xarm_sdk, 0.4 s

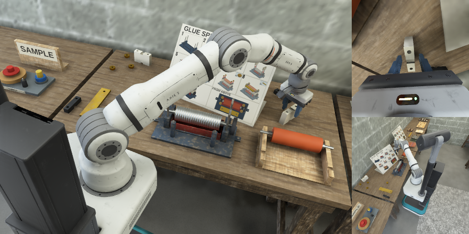R 659 -456 54, 19 -9 -98, 45 89 0, 46. Base. Camera -356 -367 794, 69 27 -67, 42 -91 6
arm.set_servo_cartesian([658.8, -456.4, 54.2, 179.9, 12.2, 153.3])
arm.set_gripper_position(358)
base.move(0.0, 0.0, 0.0)

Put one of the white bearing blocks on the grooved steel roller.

arm.set_servo_cartesian([658.2, -456.4, 53.2, 179.9, 12.2, 153.2])
arm.set_gripper_position(80)
base.move(0.1, 0.0, 0.0)
